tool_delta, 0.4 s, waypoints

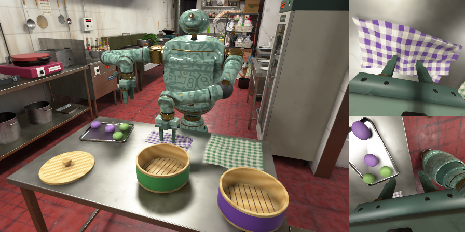R -251 408 1109, 0 100 0, 28 0 96, 60. L -27 540 893, 0 100 0, 95 0 -31, 50. Base. Camera 554, 1 42 91, 100 -1 0

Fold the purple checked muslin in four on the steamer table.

R500499500500500500500 L504501504500500499490 B500500500
